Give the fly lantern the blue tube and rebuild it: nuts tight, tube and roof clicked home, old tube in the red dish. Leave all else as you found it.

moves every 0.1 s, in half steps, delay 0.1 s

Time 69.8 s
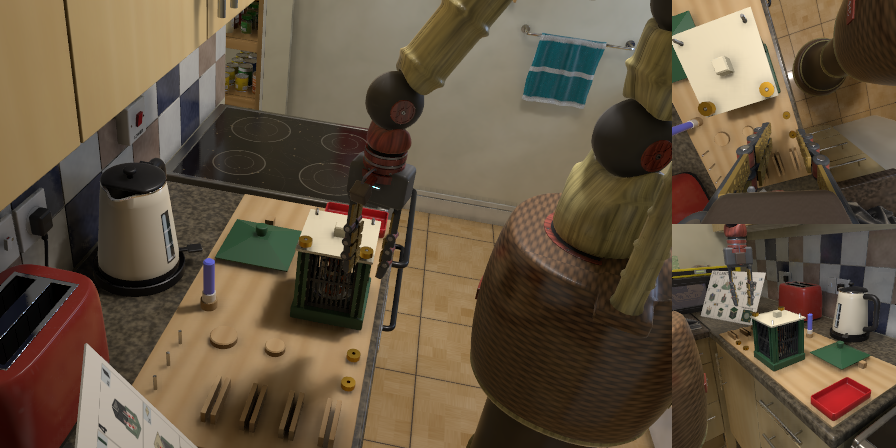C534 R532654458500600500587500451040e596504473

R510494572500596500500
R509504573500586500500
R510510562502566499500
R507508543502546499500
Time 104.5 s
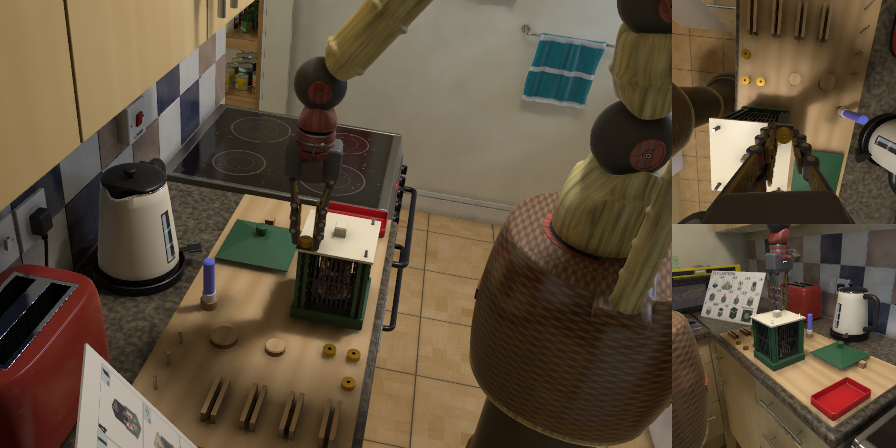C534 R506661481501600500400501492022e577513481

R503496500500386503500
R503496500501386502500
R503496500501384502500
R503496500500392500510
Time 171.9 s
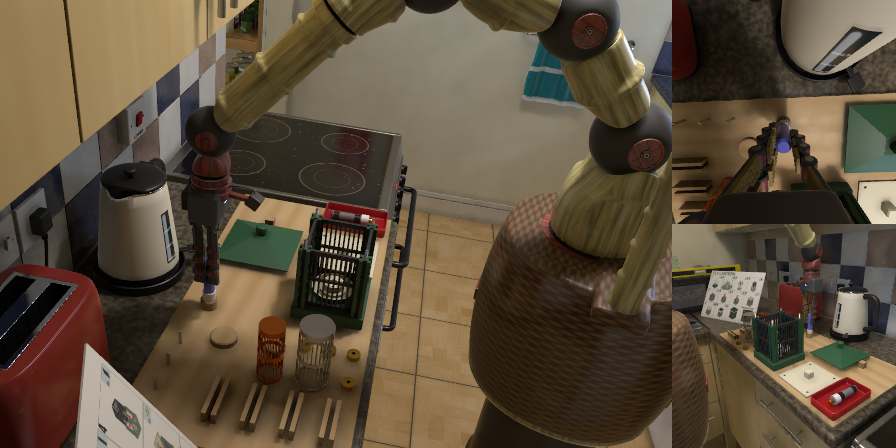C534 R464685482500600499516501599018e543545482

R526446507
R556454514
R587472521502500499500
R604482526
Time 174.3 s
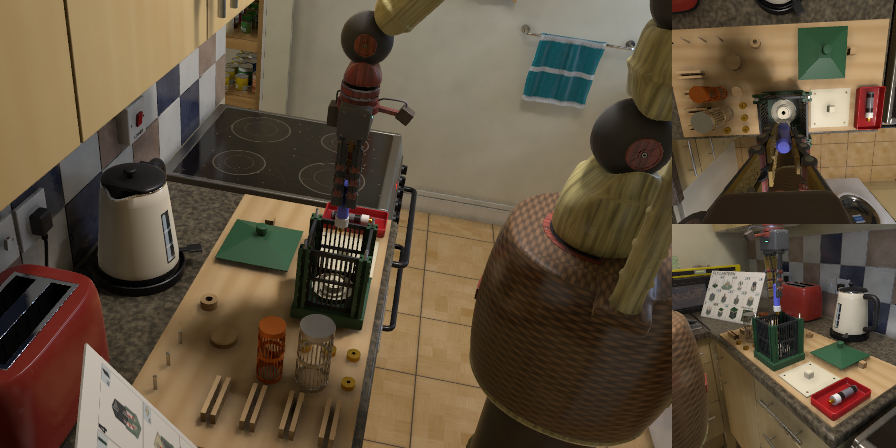C534 R522645493500600500516500599018e598502485

R504532502
R506554501
R503564500
R503558500
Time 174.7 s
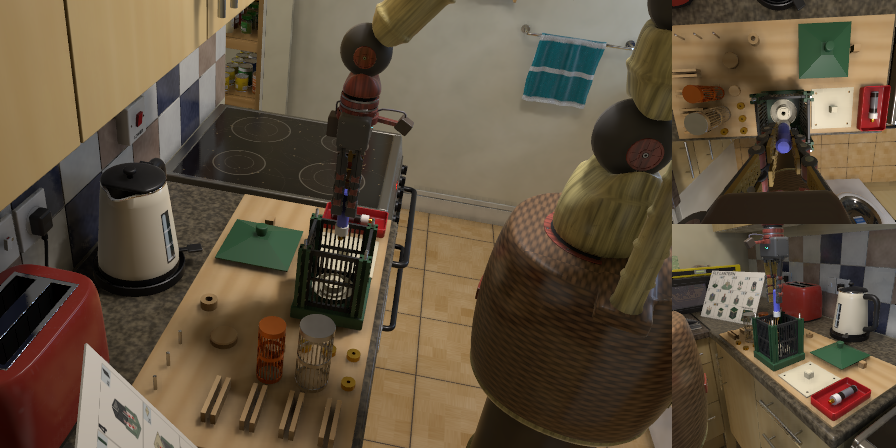C534 R522651493501600500516500599018e593505485

R504542502e461518503
R506518501e477510501
R506504501e487504500
Re493504501
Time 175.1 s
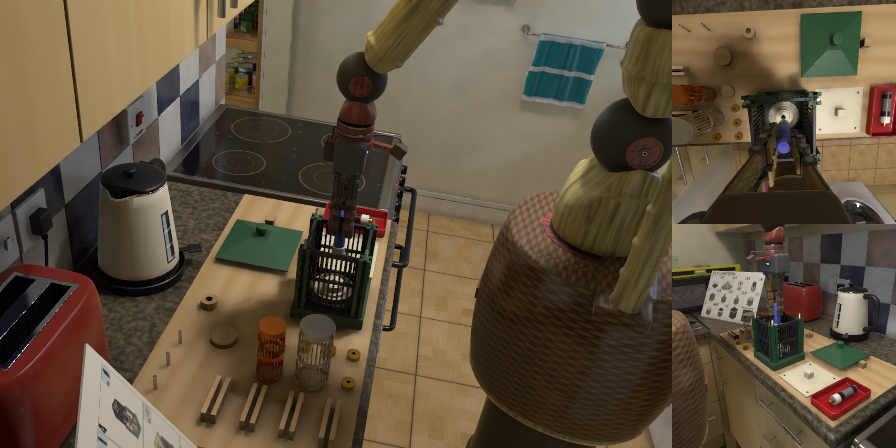C534 R522661493500600500516500599018e587508486

hold
hold
hold
hold
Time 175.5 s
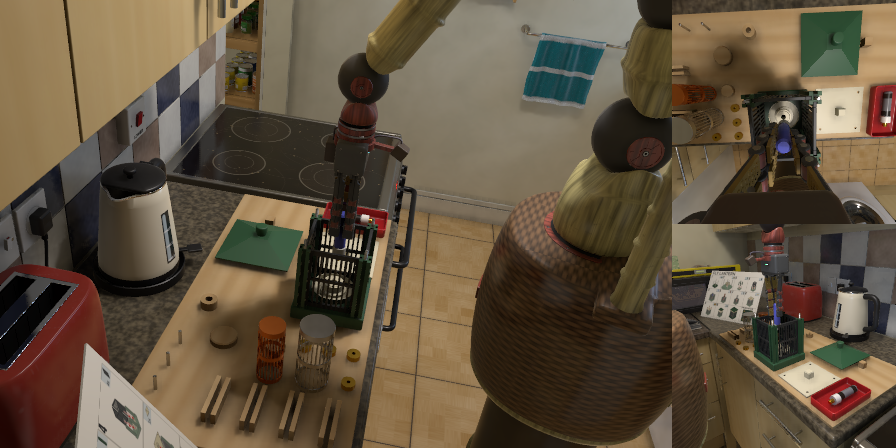C534 R523661492500600500516500599018e587508486

hold
hold
hold
R503520500
R502542499
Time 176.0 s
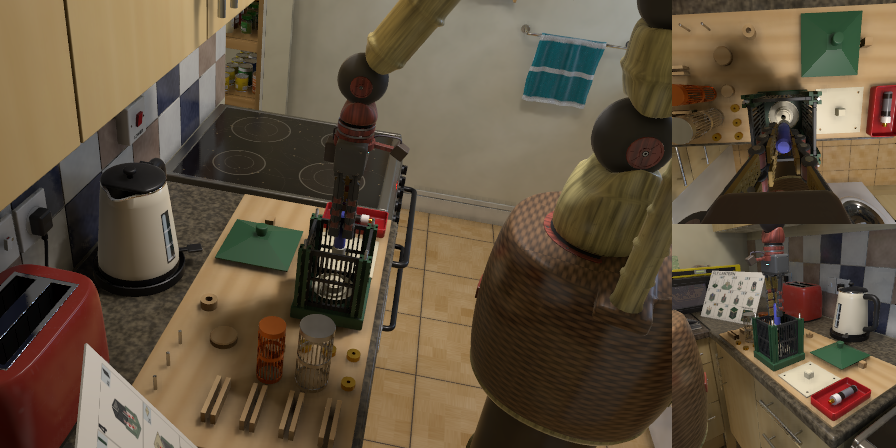C534 R522661493500600500516500599018e587508486

R502556499
R500552500
R504544502
R504530502
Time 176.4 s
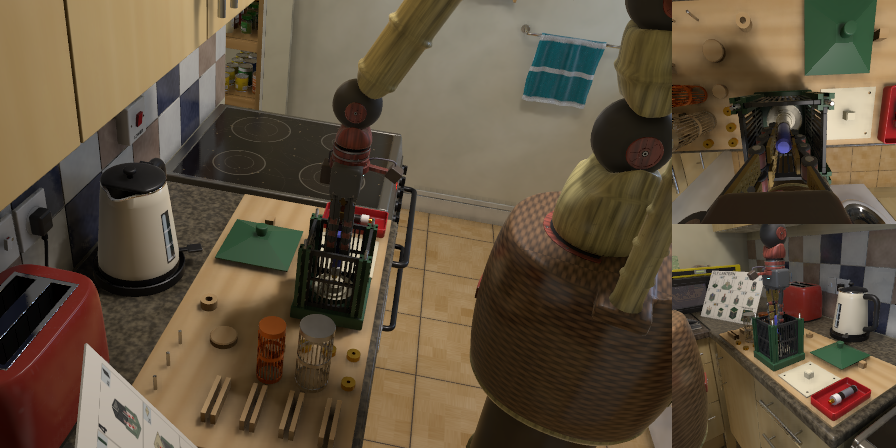C534 R522673492501600500516500599018e579514487

R504512502
hold
hold
hold
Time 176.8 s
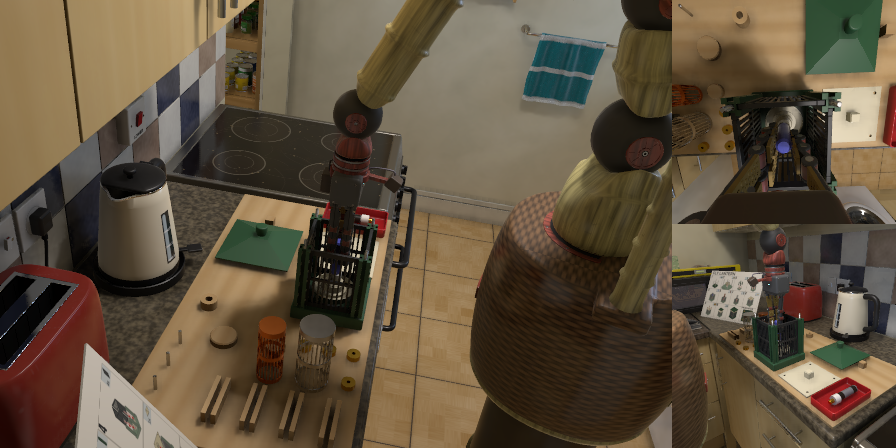C534 R522676492500600500516500599018e576516487

hold
R503506500
R503514500
R503518500
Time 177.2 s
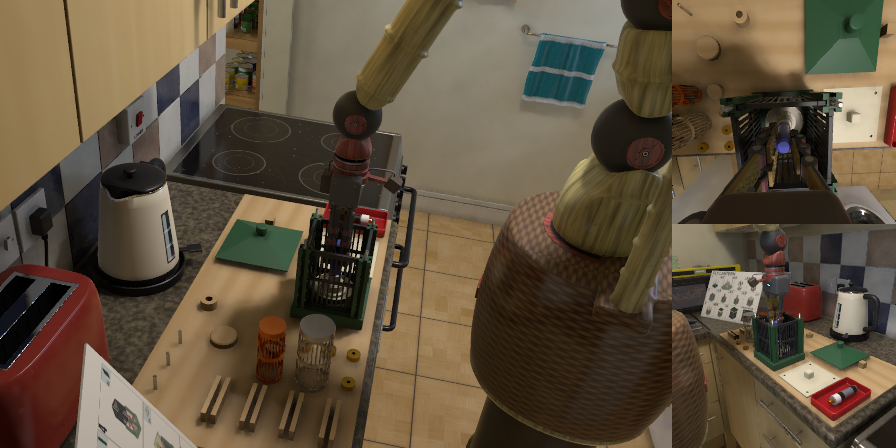C534 R522677492500600500516500599018e576517487

R503518500
R503526500
R503532500
R503534500
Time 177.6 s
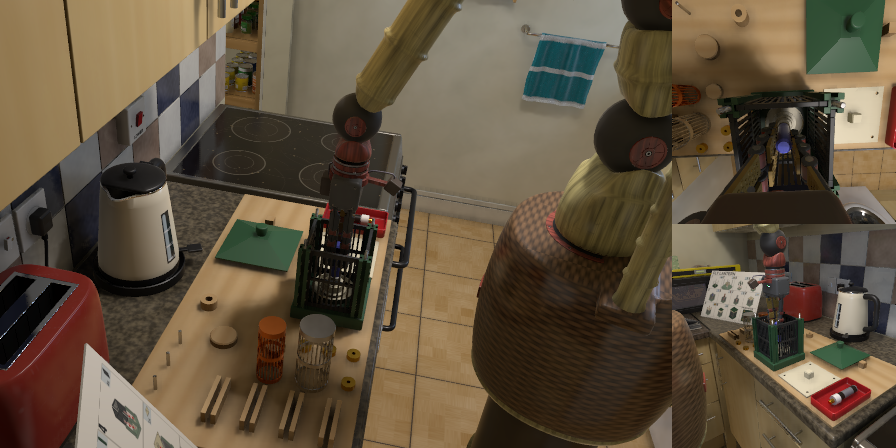C534 R522678492500600500516500599018e574518487

hold
hold
R503524500
R503514500
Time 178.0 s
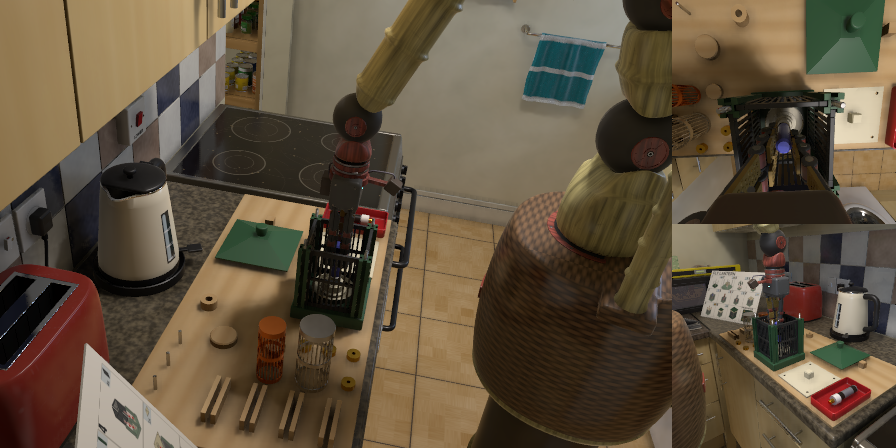C534 R522678492500600500516500599018e574518487

R503502500
R503492500
R503490500
hold
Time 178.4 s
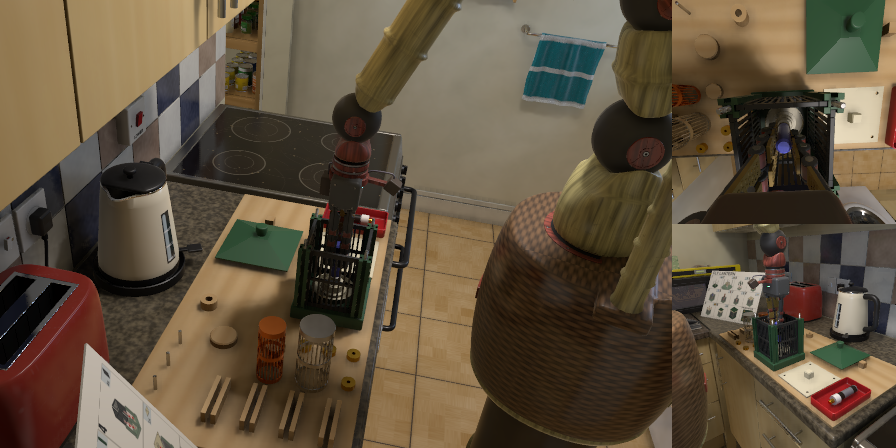C534 R522678492500600500516500599018e575518487

hold
R503494500
R503496500
hold
hold
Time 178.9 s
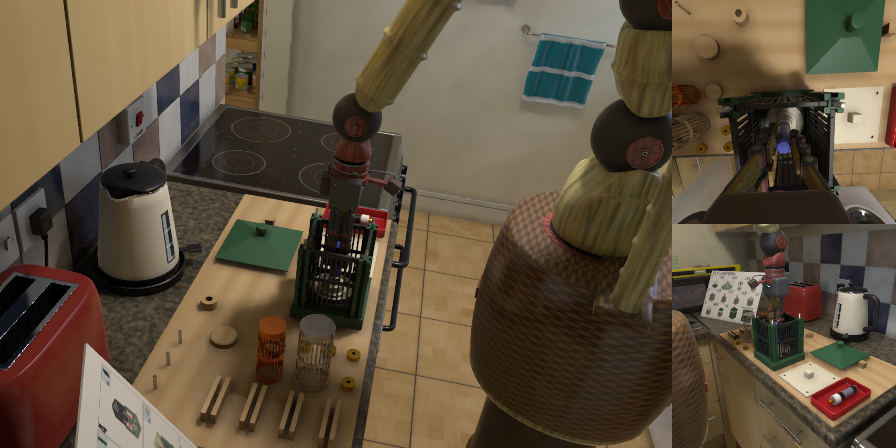C534 R522678492500600500516500599018e575517487

R503496500498500501517
hold
hold
hold
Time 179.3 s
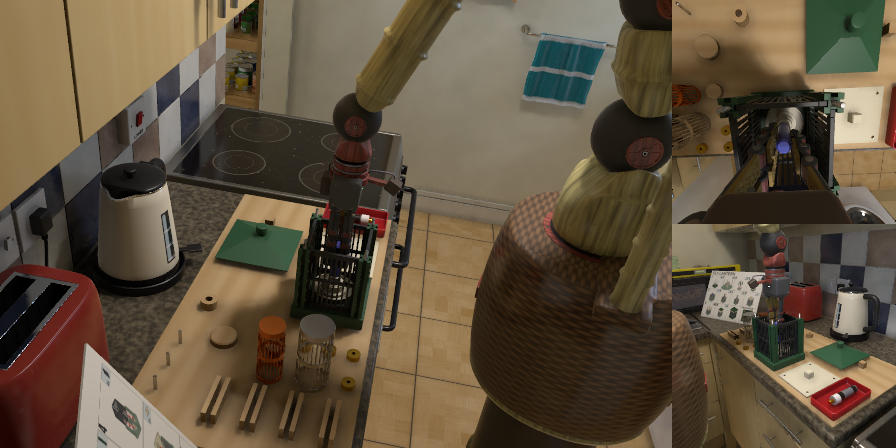C534 R522678492500600500516500599018e575517487

hold
hold
hold
hold
R504498502500500500500
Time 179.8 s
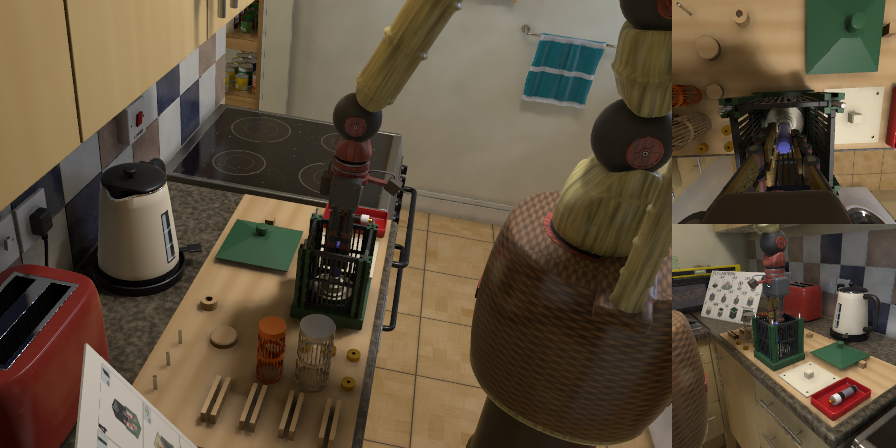C534 R522677492500600500516500599026e575517487

hold
hold
hold
R504474502
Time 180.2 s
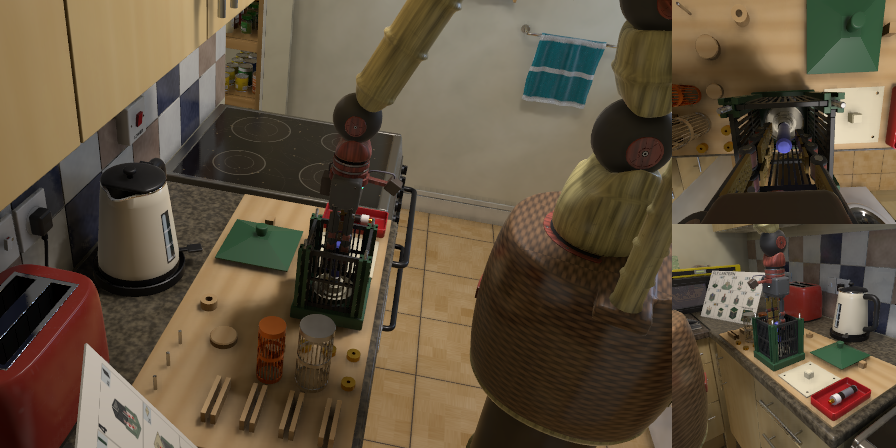C534 R522678492500600500516500599036e575517487

R504450502
R501418502
R502406496500500500522
R486418470
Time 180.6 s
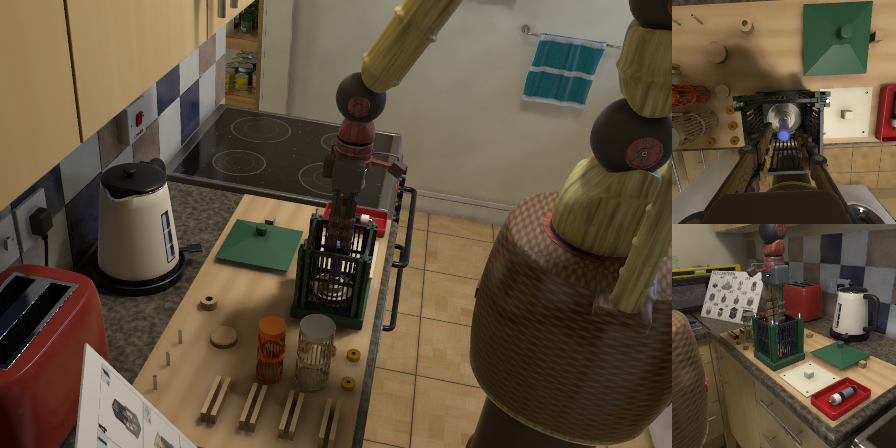C534 R522666492499600500516500599036e582512487

R475450438
R459478412
R451494403
R453504402
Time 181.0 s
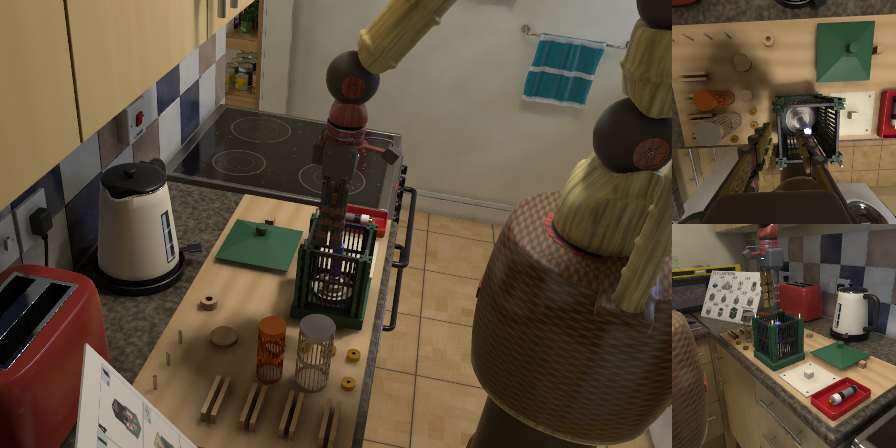C534 R516657479500600501516500599041e586508481

R457512404
R458522408
R457532411
R457542414
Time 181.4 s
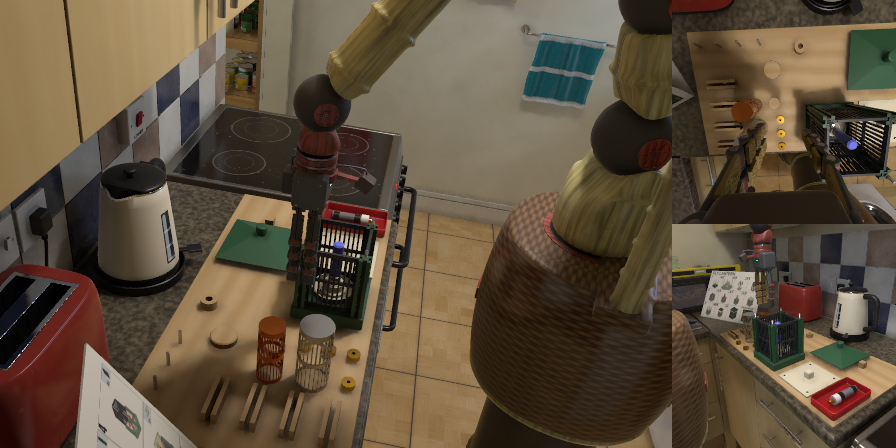C534 R506661459500600501516499599058e577513472

R458544418
R465538433
R476526452
R489512478
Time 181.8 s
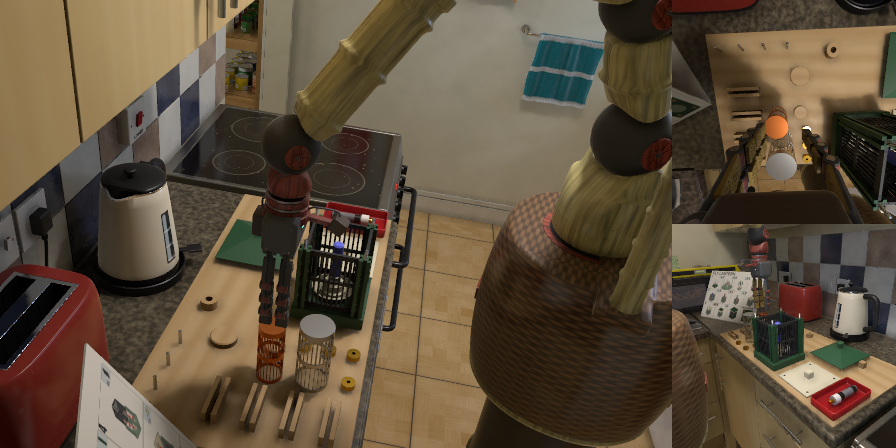C534 R497670443501600501516499599058e567522463

R499502496
hold
hold
hold
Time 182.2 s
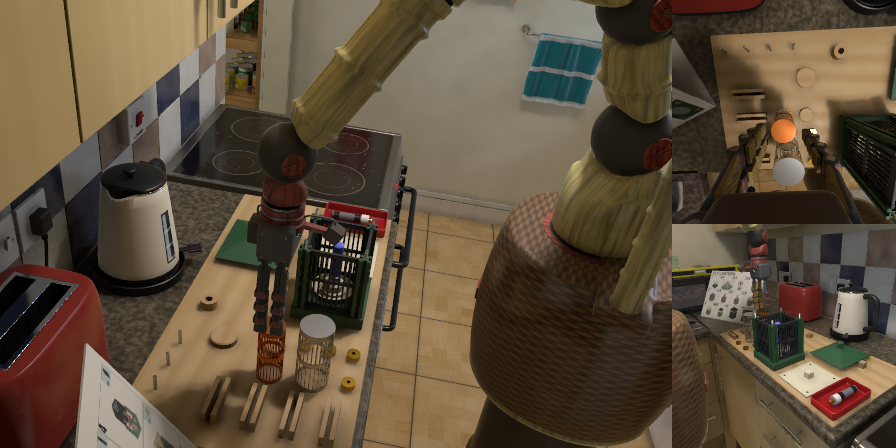C534 R496671441500600500516500599058e565524461

hold
hold
R504512502
R504526502
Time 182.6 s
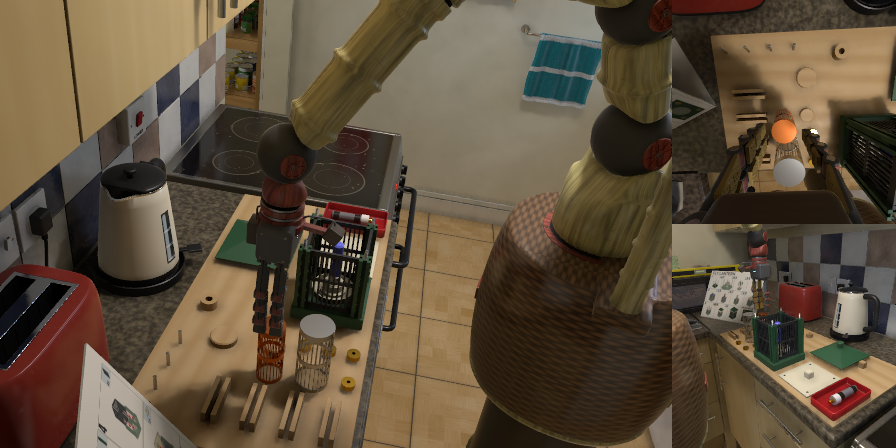C534 R496671441500600500516500599058e565524461

R504536502
R500532500
R503520500
hold
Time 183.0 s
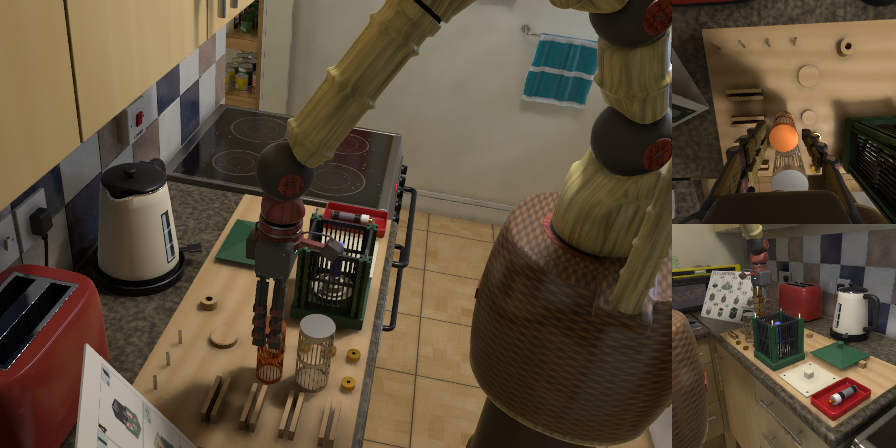C534 R496679441500600500516500599058e562528460

hold
R506494501500500500479
R504496502
hold
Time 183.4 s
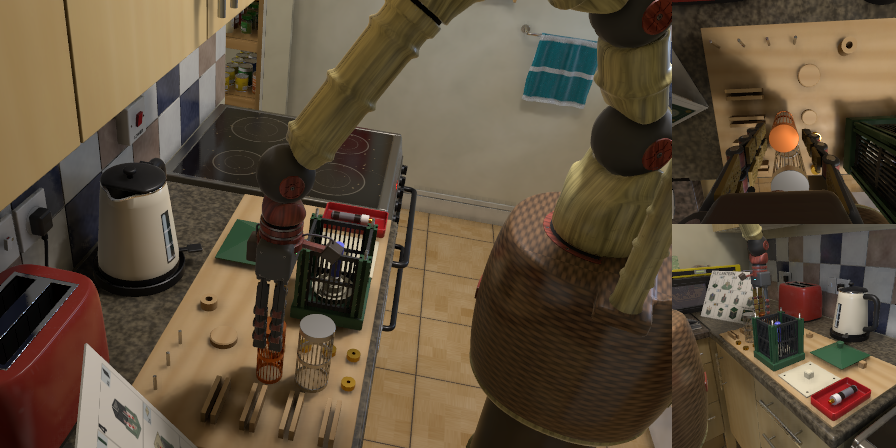C534 R496679441500600500516500599058e561528460

hold
hold
hold
hold
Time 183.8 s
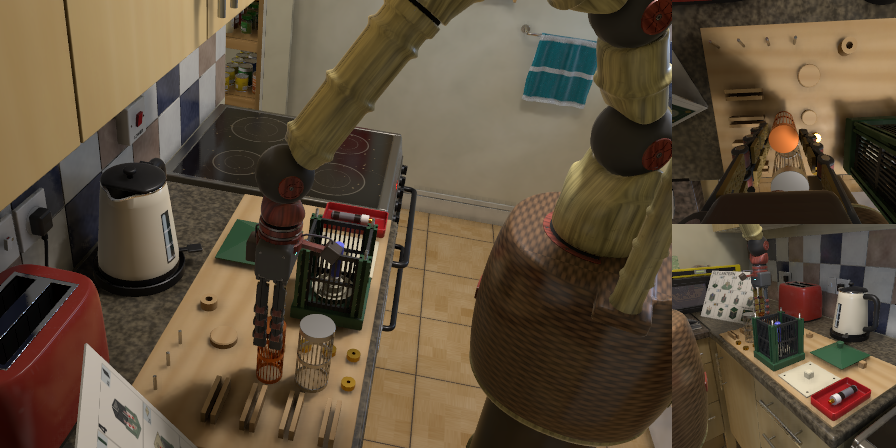C534 R496679441500600500516500599044e561529460

hold
hold
hold
R503496500498500501490
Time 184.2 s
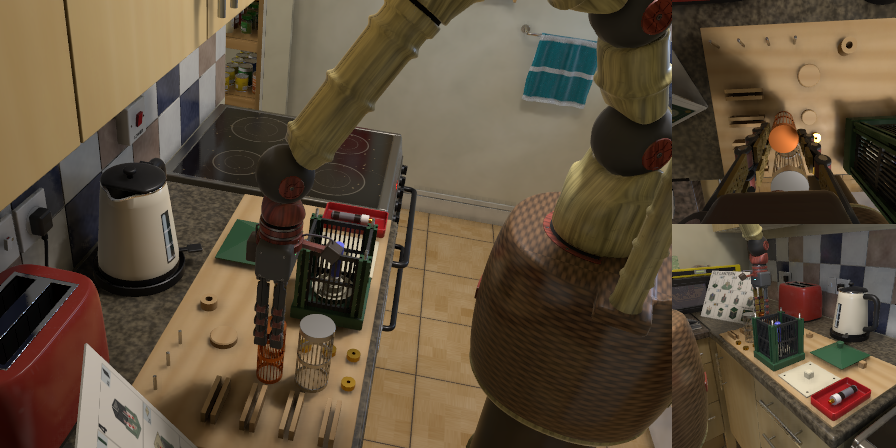C534 R496679441500600500516500599043e561529460

hold
hold
hold
hold
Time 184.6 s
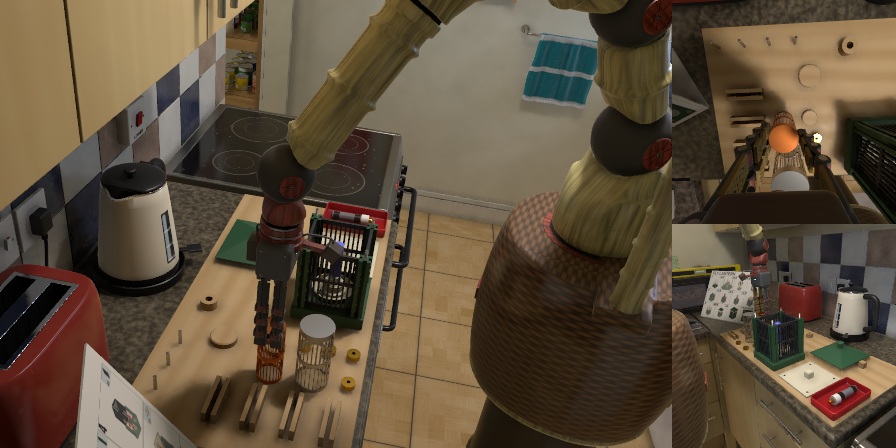C534 R496679441500600500516500599043e561528460

hold
hold
R504472502
R505444503
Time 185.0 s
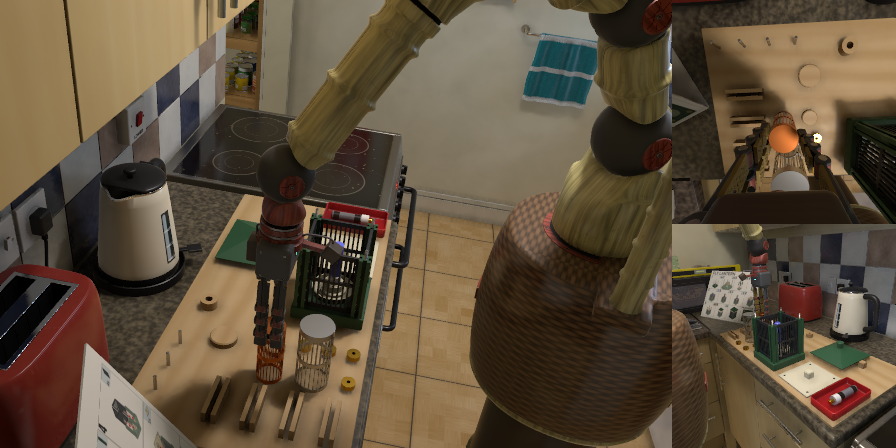C534 R496679441500600500516500599043e561528460

R508412509
R515398521
R525394539
R535400554
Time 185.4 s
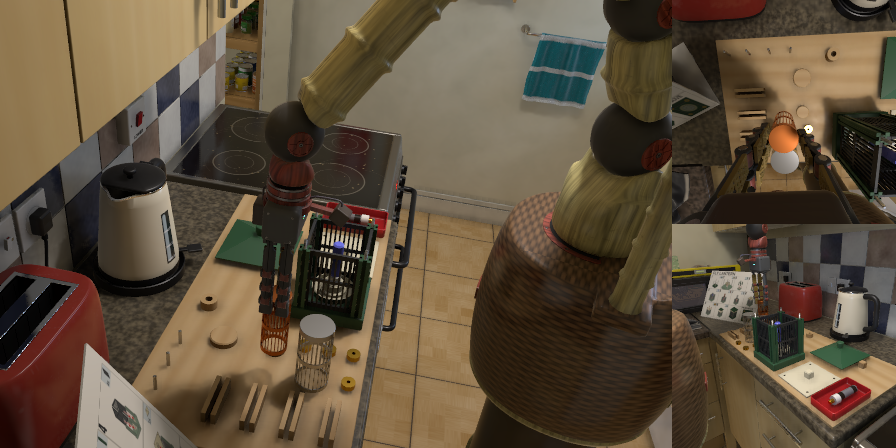C534 R498661444499600499516501599043e570519463

R541406565
R543410568
R546420574
R548432583
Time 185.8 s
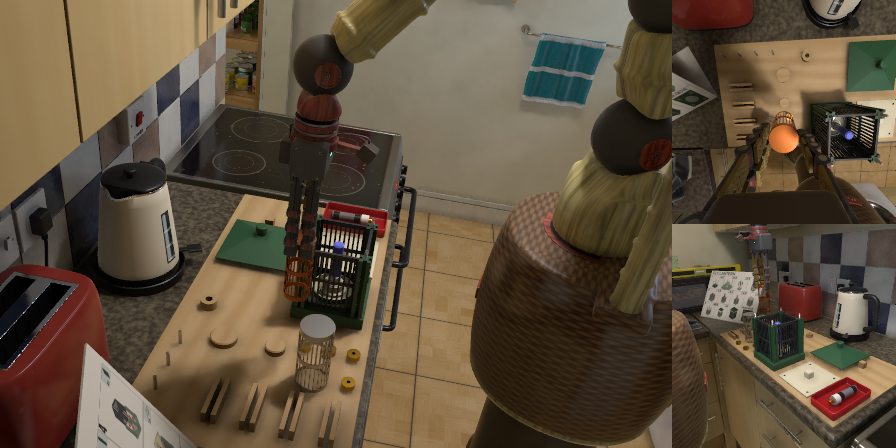C534 R506643457499600499516501599043e585507472

R549456594
R551478603
R552494607503500497500
R550502604
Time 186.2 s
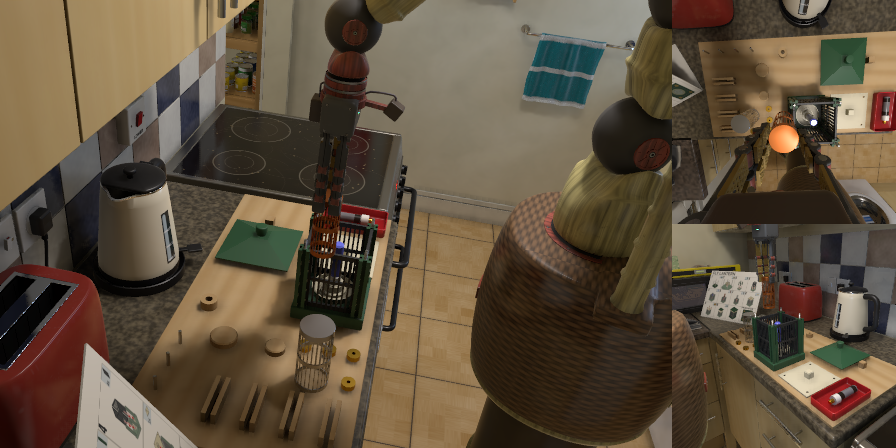C534 R515635476499600499516502599043e598501479

R539510585
R527514561
R514510533
R506504513
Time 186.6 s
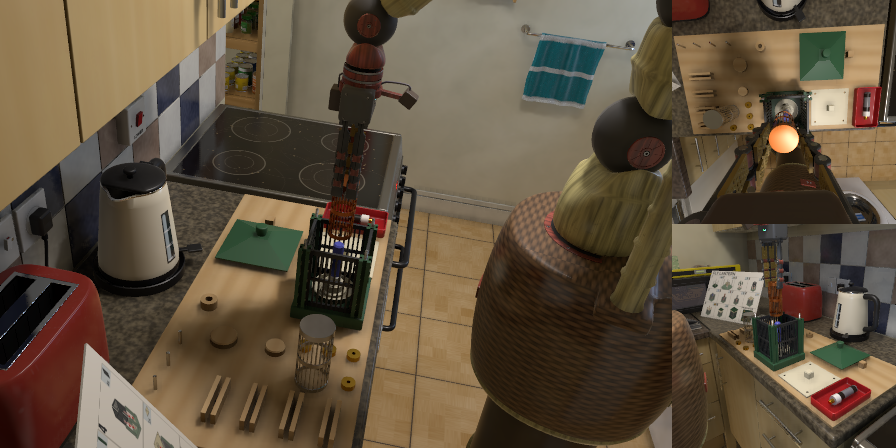C534 R522637492500600499516501599043e602499484

hold
hold
hold
R504496502
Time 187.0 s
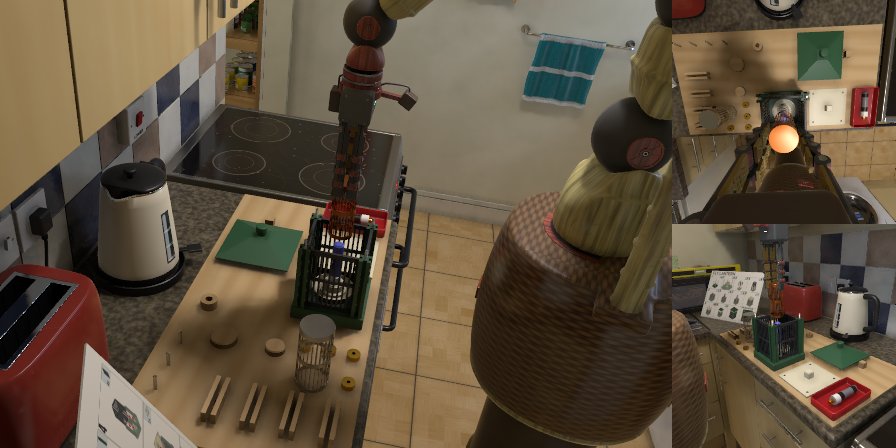C534 R522638492500600500516500599043e602500484

R504500502
R504512502
R504530502
R504554502
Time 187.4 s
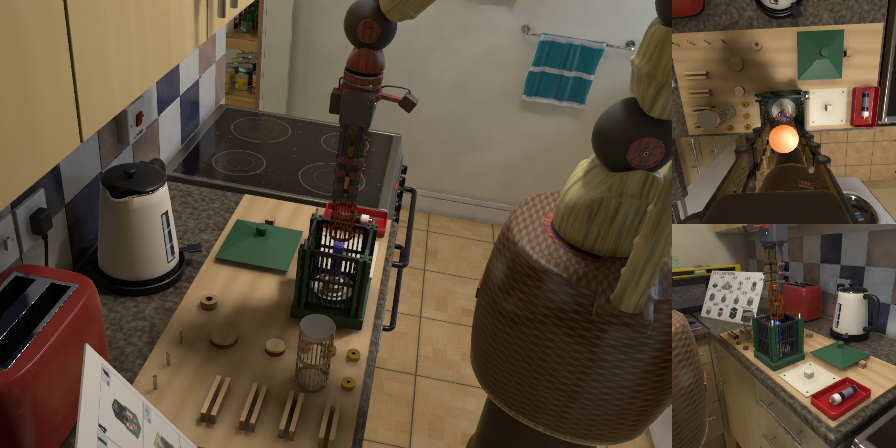C534 R522640493500600500516500599043e601500485

R504572502
R504582502
R501580502
R503564500
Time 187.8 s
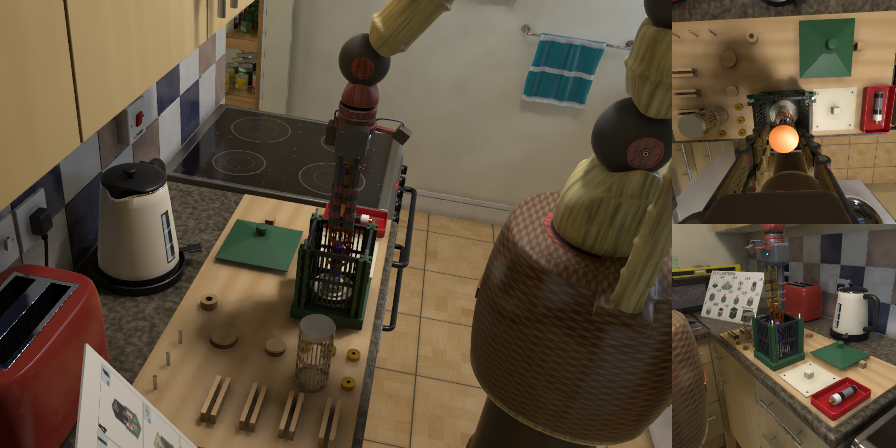C534 R522656493501600500516500599043e591505486

R506542501
R506518501
hold
hold
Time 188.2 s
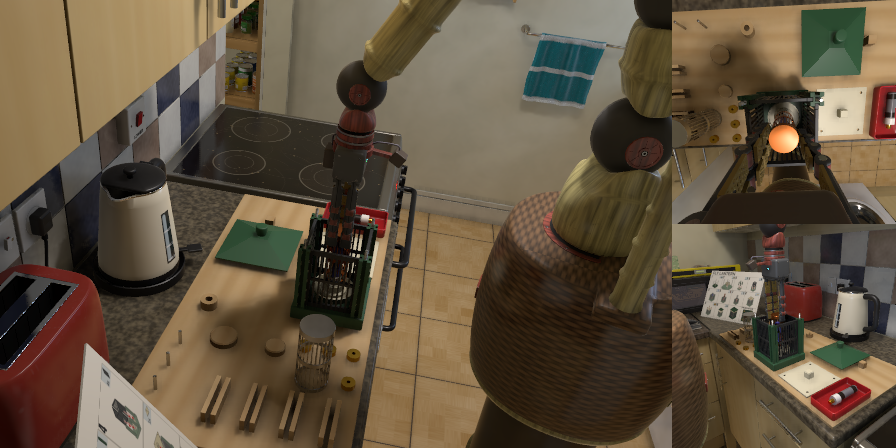C534 R522664493500600500516500599043e585510486

hold
hold
hold
R503498500
